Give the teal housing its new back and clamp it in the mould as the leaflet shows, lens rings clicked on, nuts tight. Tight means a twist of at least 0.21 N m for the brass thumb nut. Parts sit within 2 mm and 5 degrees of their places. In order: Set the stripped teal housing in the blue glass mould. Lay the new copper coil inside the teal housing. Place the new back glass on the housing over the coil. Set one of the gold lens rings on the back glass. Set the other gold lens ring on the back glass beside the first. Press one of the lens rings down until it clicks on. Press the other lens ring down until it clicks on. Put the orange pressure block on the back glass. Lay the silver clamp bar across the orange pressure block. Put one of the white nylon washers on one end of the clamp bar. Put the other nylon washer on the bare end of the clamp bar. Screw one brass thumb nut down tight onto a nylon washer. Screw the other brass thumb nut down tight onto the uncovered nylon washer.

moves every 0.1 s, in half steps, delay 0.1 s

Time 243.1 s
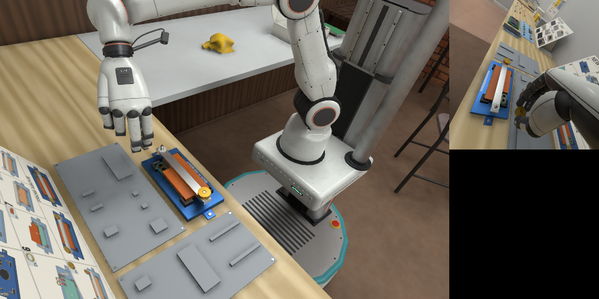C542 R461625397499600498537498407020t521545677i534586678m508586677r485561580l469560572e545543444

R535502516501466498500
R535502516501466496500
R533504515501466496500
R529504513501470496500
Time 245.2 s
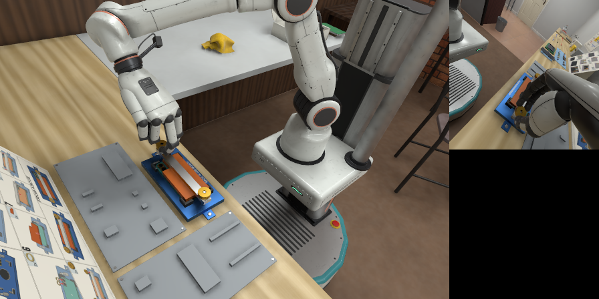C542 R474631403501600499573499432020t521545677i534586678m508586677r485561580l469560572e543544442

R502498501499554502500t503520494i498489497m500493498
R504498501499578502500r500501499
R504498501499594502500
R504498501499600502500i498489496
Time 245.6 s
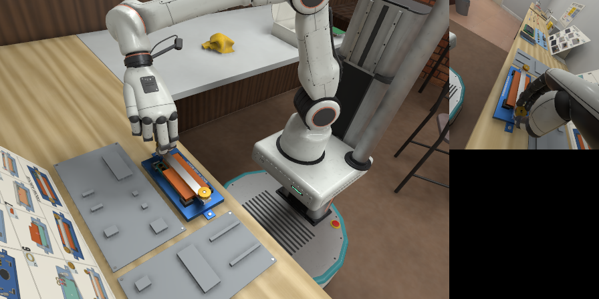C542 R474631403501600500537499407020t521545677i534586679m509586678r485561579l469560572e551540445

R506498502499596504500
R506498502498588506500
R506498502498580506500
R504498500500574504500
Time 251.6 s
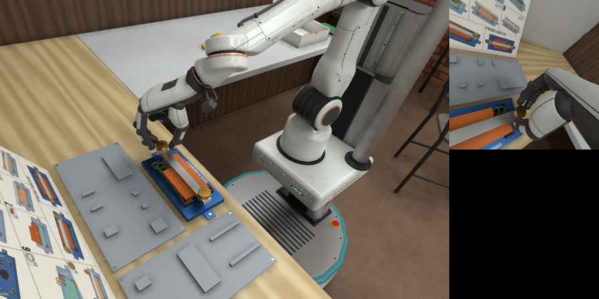C542 R474631403499600501400499507030t521541677i534592678m509592678r486557593l469556585e591533453

R499496502497456501500
R499496502497462501500
R499498502497464501500
R499498502497464501500
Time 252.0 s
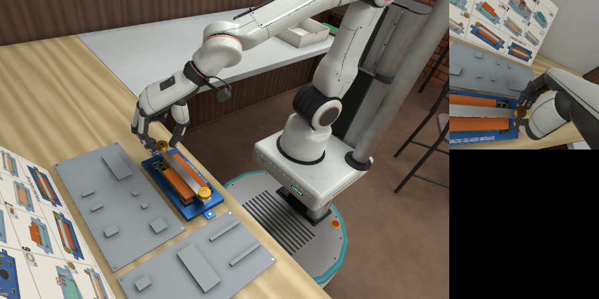C542 R474631403499600501402499478030t521541677i534592678m509592678r486557594l470556585e595534454

R499498502497464501500
R499498502497464501500
R497498501498462499500
R497498501498460499500
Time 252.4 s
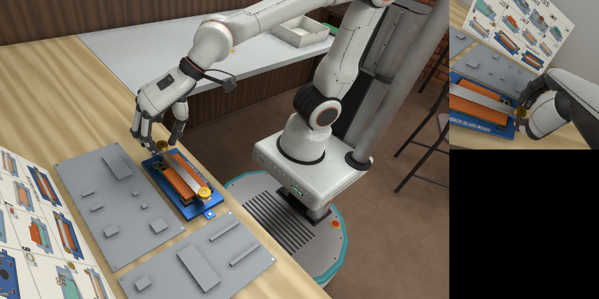C542 R474631403499600500414499449030t521541677i534592678m509592678r486557594l470556585e594534453

R500500500498458499500
R500498500498460499500
R500498500498458499500
R498498499498450499500
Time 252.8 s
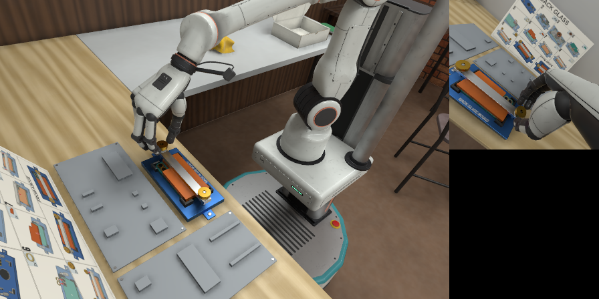C542 R474631403499600500433499425030t521541677i534592678m509592678r486557594l470556585e589533451

R500500500498440499500
R500500500498434499500
R500500500499426497500
R498500499500414496500
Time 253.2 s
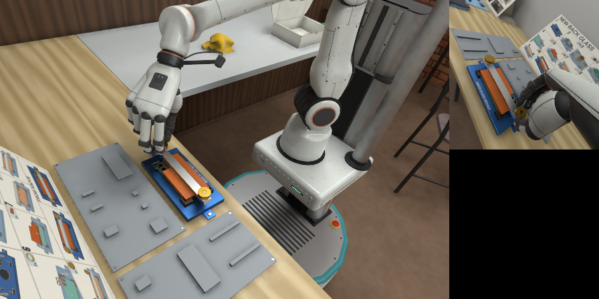C542 R474631402498600499474498404030t521541677i534592678m509592678r486557594l470556585e578533449

R498502499501408496500
R500502500501402496500
R500500500500402496500
R498500499500418494500
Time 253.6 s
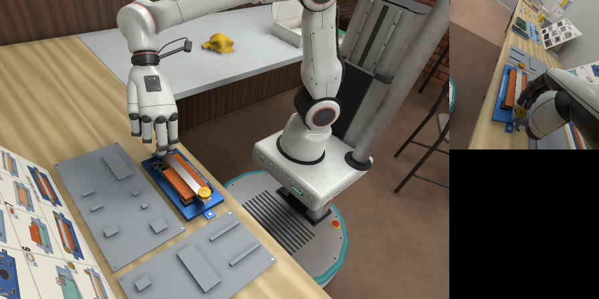C542 R474631402498600499535499406030t521541677i534592678m509592678r486557594l470556585e556538446

R501502498502440494500
R500502500503468497500
R502500501
hold
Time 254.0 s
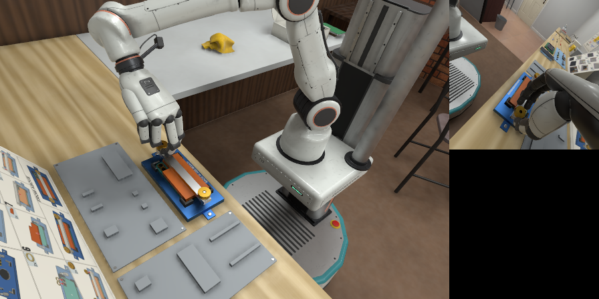C542 R473631402500600498573499431030t521541677i534592678m509592678r486557594l470556585e544544442

R502500501501500498500
hold
hold
R502498501500502500500t500503500i500496500m500497500
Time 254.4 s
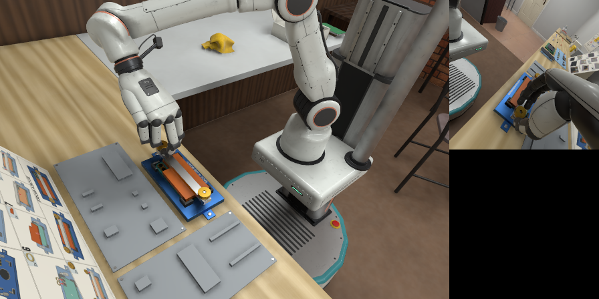C542 R474631402501600499573498432030t521541677i534592678m509592678r486557594l470556585e543544442

Rt500505500i500494500m500495500
R502498501500502500500t500501500
R502498501500506500500t500499500i500494500m500495500
R502498501500526500500i500499499m500495500
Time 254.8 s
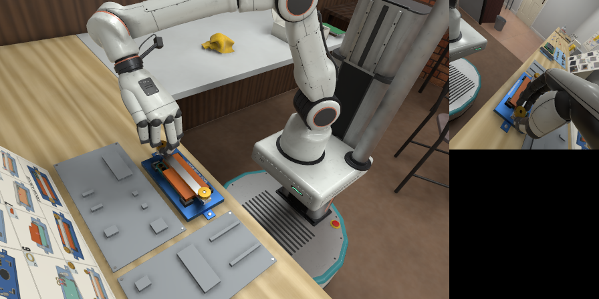C542 R474631402501600499572498431024t521542677i534588678m509588678r486557594l470556585e544544442

R501498503500548500500m500495500
R503498503499572502500t500503500i499497500m499500500
R503498503499592502500t501510498i499493499m500497498r500500498l501500498
R503496503499600504500t502517496i498490498m500494497r500500496l501500496
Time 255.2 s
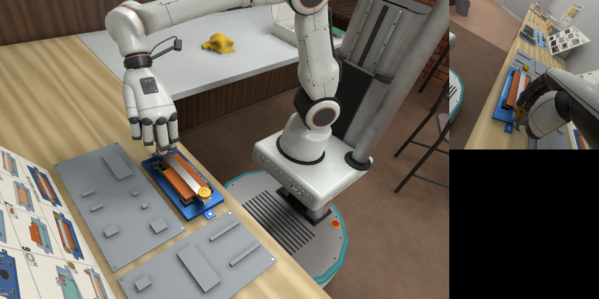C542 R474631402502600499546499411024t521541677i534586678m509585679r486557594l470556585e551540445

R501496503499596504500t503521494i498489496m500491496r500500496
R503496503500588504500r500500496l501501496
R503496503500580506500i498489496m499490496r500500496l501501496
R503496503500574506500t504519495r500500496
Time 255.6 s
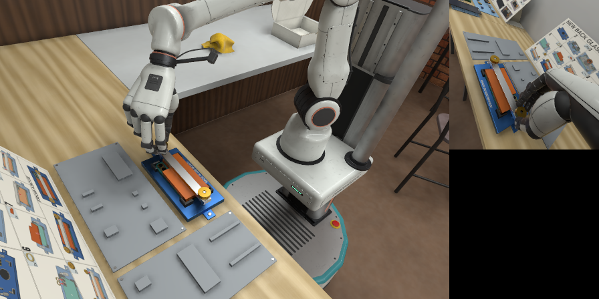C542 R474632402502600499469500405020t519543676i534585678m509585678r486557588l470557580e572534448

R501496503500564504500t505519495r500501496l500501497
R502496501500552504500i497488497r499501496l500501497
R503496503500544504500
R503496503501540503500r499501497l500501497
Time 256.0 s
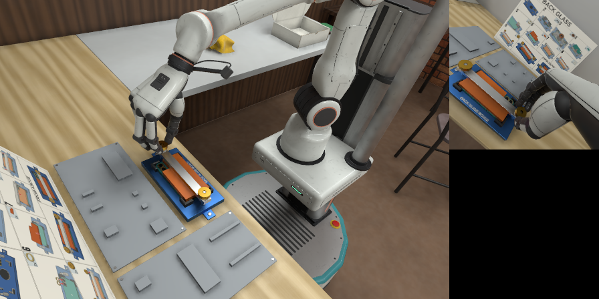C542 R474631403500600498430499428020t520543677i534585679m509584678r486557583l470558575e587533450

R502498501504540501500
R502498501504540501500
R502498501501538503500i498487495r500502498l500501499
R504498501501536503500
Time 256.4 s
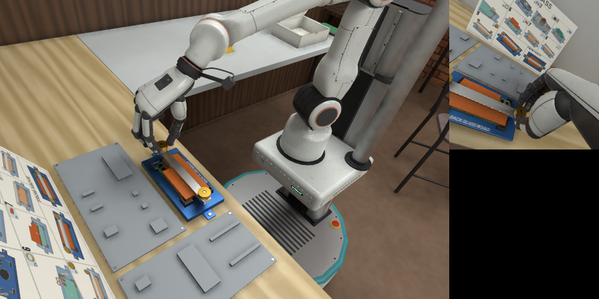C542 R474631403500600499414499449020t521543677i534585679m509585678r486558581l469559573e593533452

R502498501502536501500
R502498501502536501500r500502499
R502496501502536501500
R504498501502538501500
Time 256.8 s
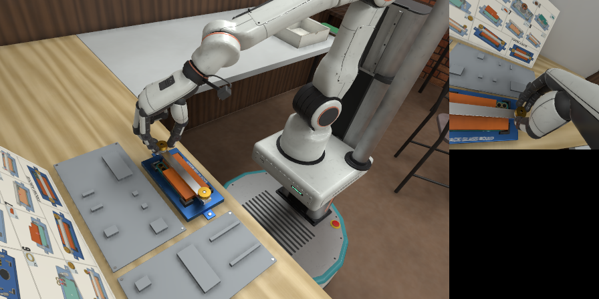C542 R474632403499600499403499474020t520543677i535585678m509584678r486560579l469560573e595534454

R502498501502544501500
R502498501503548499500
R502496501503550499500
R502496501504552501500
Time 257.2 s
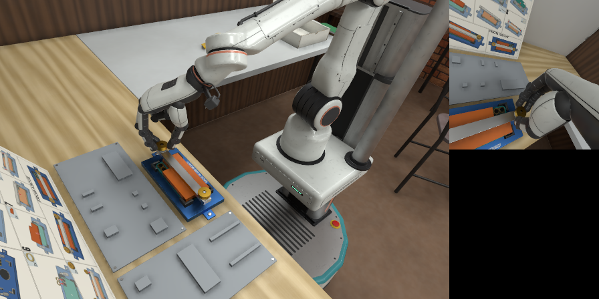C542 R474632403499600499401499511020t521544677i535585678m509584678r486561579l469560572e593533454

R504496500504568501500
R503496499503588499500
R503496499501600498500
R503496499501602498500i497486496m500492497
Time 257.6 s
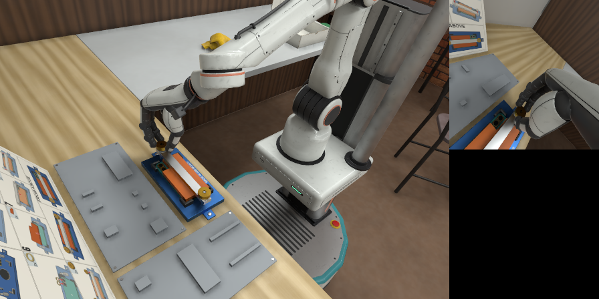C542 R474631403498600500422498563020t521544677i535585678m509584678r486561579l469560572e583533448

R503496499503606497500
R503496499501606496500
R503496499501608496500
R503496499501608498500
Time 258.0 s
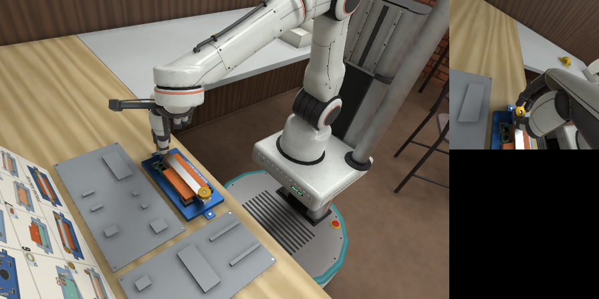C542 R474631403498600501491499600020t521543677i535585679m509584678r486561579l469560572e564538432

R503498499499610497500
R502498501499608497500
R502498501499608497500
R500498500497608497500
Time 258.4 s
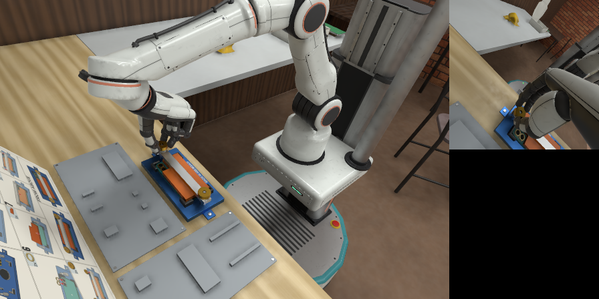C542 R474631402500600502559499581020t521543677i535584679m509583678r486561579l469560572e545547425

R499498502496594499500
R501498503498576499500
R502496501498546499500
R502496501496518499500
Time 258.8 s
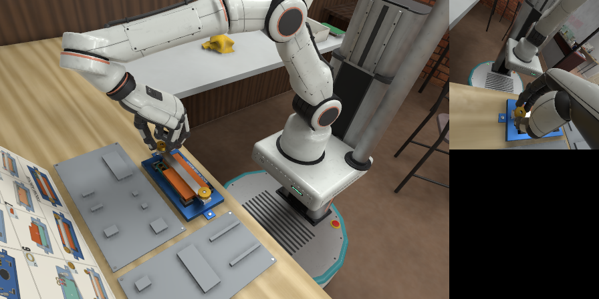C542 R474632402502600502598498518019t520543677i535584679m509584678r486561579l469560572e536552429

hold
hold
R502498501499498502500t503514496i497491496m500495498
R502498501499494502500t501504499i499497499m500499499
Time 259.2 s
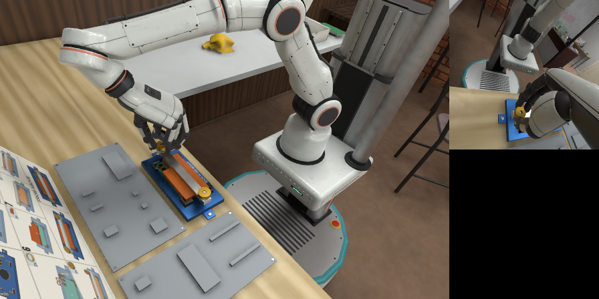C542 R474632402502600500599498515019t521543677i535584679m509584678r486561579l469560572e535552430

R502496501500474500500t500499500i500501500m500501500
R504496501500450500500t500499500m500501500
R504498501499422502500t500499500i500501500m500502500
R504498501499400502500t500498500i500502500m500503500
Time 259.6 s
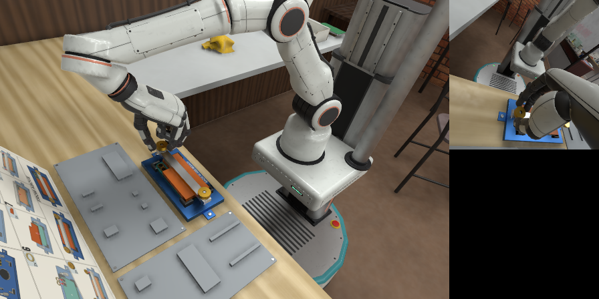C542 R474631402502600500591499540024t521540677i535586679m509585678r486561579l469560572e536551428

R504498500502392501500t500495500i500507500m500507500r500499502l500499502
R504498500504390501500t500497500i499507499r500498506l501497504
R502496501504390501500t500500499i499504499r500498505l501497508
R501496503502392501500t501504500r500498509l500499505
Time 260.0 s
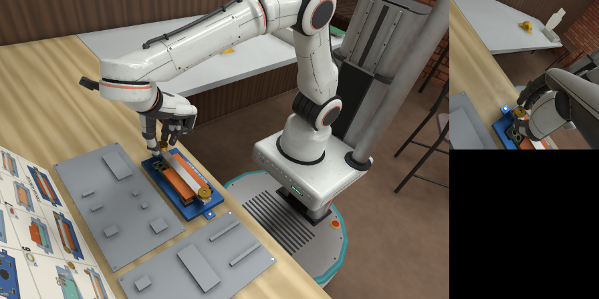C542 R475632402501600500534499594034t521537677i534593678m509592678r486559583l469558576e548545425

R501498503501390503500r500500506l500500504
R501498503501392503500t500502500i500499500r499501505l500500502
R501496503499392502500r500500503l501500502
R499496502499396502500l501500502
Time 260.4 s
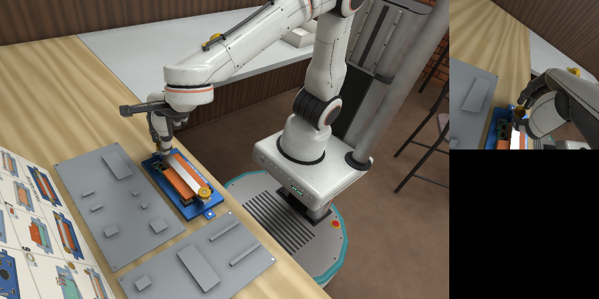C542 R474632403501600502455499589030t521541677i534592678m509592678r486559591l469557581e567536435

R499498502499398504500r500499502l501500502
R502500501497400503500r500499502l500499502
R501498503497416503500
R501496503497434503500
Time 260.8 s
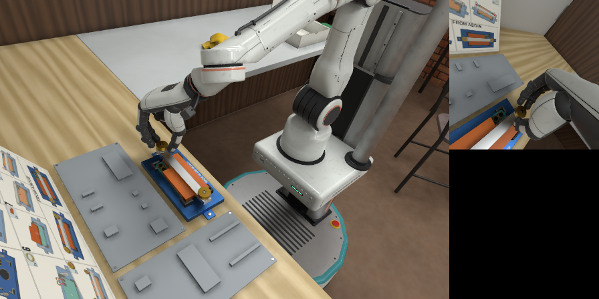C542 R474632403500600501409500542030t521541677i534592678m509592678r486558593l469557583e585533450

R502498501497446503500l501499501
R501498503497450501500
R499498502497454501500
R499498502497460501500
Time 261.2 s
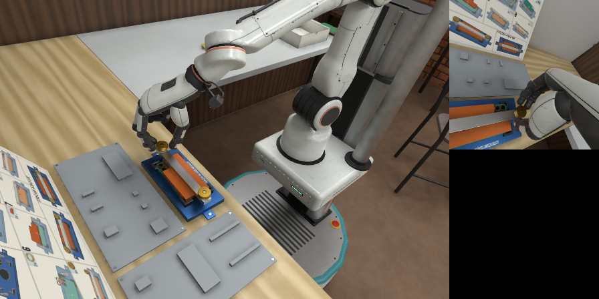C542 R474632403500600501400500493030t521541677i534592678m509592678r486557594l470555585e593533454

R499498502497464501500
R499498502497464501500
R499498502497464501500
R499498502497464501500
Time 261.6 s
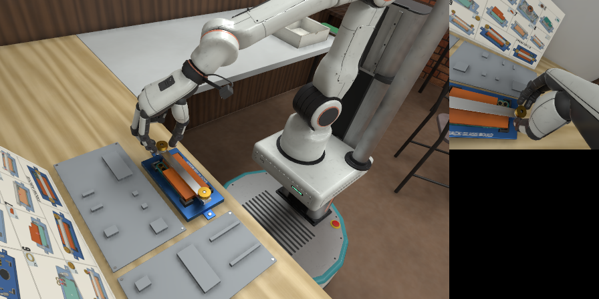C542 R474632403499600500406499465030t521541677i534592678m509592678r486557594l470555585e595534454

R499498502497464501500
R497498501498462499500
R498500499498462499500
R500500500498460499500
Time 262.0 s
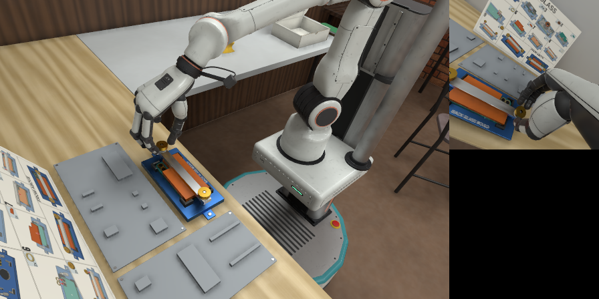C542 R474631403499600500420499440030t521541677i534592678m509592678r486557594l470555585e593533452

R499500502498460499500
R499500502498458499500
R500500500498448499500
R500498500498438499500
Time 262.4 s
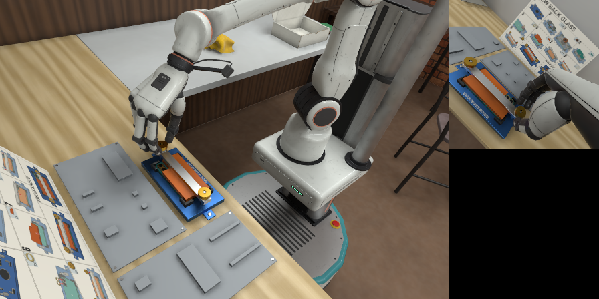C542 R474631403498600500443499418030t521541677i534592678m509592678r486557594l470555585e586533450

R500500500499432497500
R500502500500424496500
R498502499500414496500
R497502501500406496500
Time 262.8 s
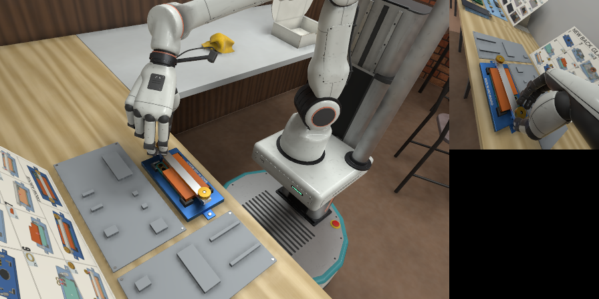C542 R474631402498600499494499400030t521540677i534592678m509592678r486557594l470555585e571534448

R500502500500400496500
R500502500500406496500
R500500500501422496500
R500500500502448494500
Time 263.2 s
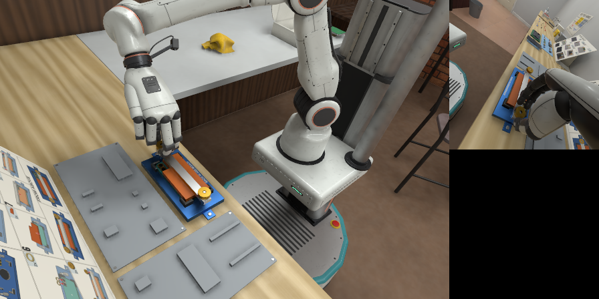C542 R474631402499600497560498420030t521540677i534592678m509592678r486557594l470555585e550541444

R500502500504476495500
R502502501503494497500
hold
hold
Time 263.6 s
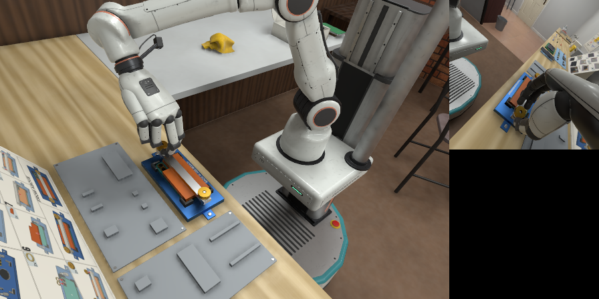C542 R474631402501600498573499432030t521540677i534592678m509592678r486557594l470555585e544544442

hold
Rt500502500i500498500m500497500
R502500501500502500500t500505500i500495500m500494500
R502500501500504500500
R502498501500506500500t500499500i500495500m500494500
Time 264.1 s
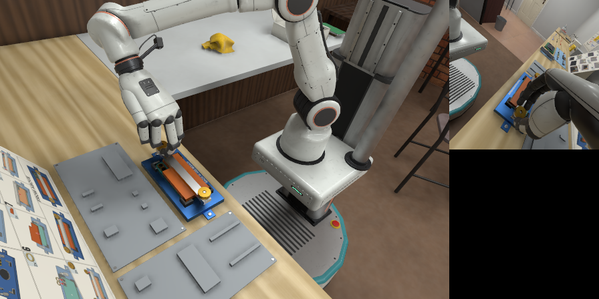C542 R474631402501600499573498431027t521542677i534590678m509590678r486557594l470555585e544544442

R502498501500524500500t500499500i500495500m500494500
R502500501500546500500t500502500i499499500m500499500
R501498503499572502500t501511498i499498499m500498498r500500498l500501499
R501498503499592502500t502518496i498495498m499495497r500500496l501500496
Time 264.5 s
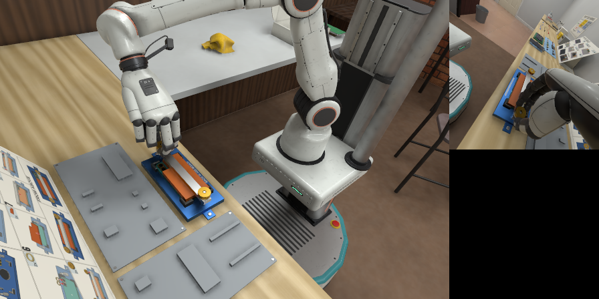C542 R474632402502600499553499415023t521541677i534586678m509585679r486557594l470555585e547542443

R503496503499600504500t503521494i498491497m499491496r500500496l501501496
R504494501499598504500r500500496l501501496
R504494501499592504500t503520494i499490497m500490496r500500496l501501496
R504494501498580506500r500500496
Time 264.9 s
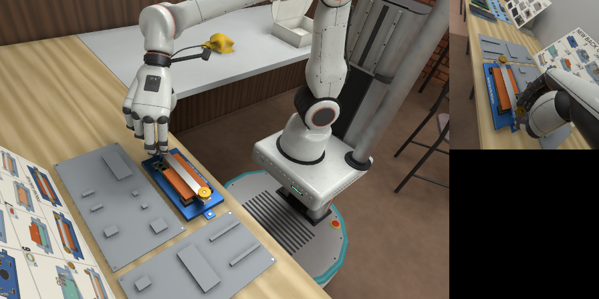C542 R473632403502600499483499401020t520544677i533586678m509585678r486557589l470556580e567535448

R504494501500572506500r500501496l500501497
R504494500500564504500r499501496l500501497
R503496499500552504500
R502496501501544503500r499501496l500501497
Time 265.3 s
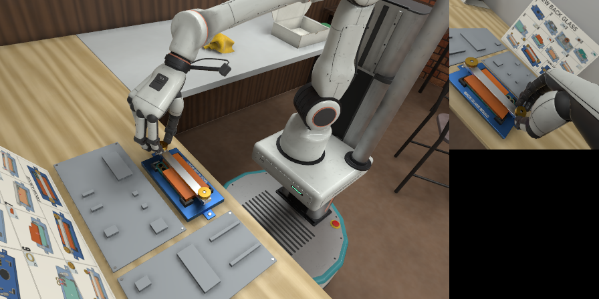C542 R474632403500600498437499423020t520545677i534586678m509585678r486558584l470558576e584533450

R502496501501540503500
R503496499501540503500
R503496499501540503500r500502498l500501499
R503496499501538503500
